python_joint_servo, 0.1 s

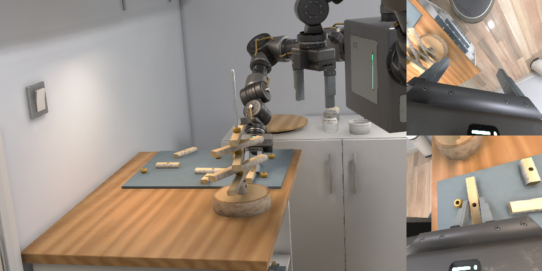R joints 87 54 -124 125 -13 -11 -110, 436 -169 28, 23 67 -71, 94 -33 0, 24. L joints 146 42 -109 139 -71 42 -153, 341 259 322, 0 0 -100, -34 94 -1, 110. Torso joints 743. Base. Camera 702 1667 611, -6 -97 -24, -99 9 -8
right.servo_j([1.515, 0.949, -2.173, 2.174, -0.230, -0.192, -1.915])
right.gripper.move(0.024)
left.servo_j([2.555, 0.741, -1.900, 2.432, -1.243, 0.728, -2.669])
left.gripper.move(0.110)
torso.move(0.743)
base.move(0.000, 0.000, 0.000)

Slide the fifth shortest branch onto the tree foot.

right.servo_j([1.542, 0.954, -2.166, 2.194, -0.253, -0.194, -1.889])
right.gripper.move(0.000)
left.servo_j([2.555, 0.742, -1.900, 2.433, -1.243, 0.728, -2.668])
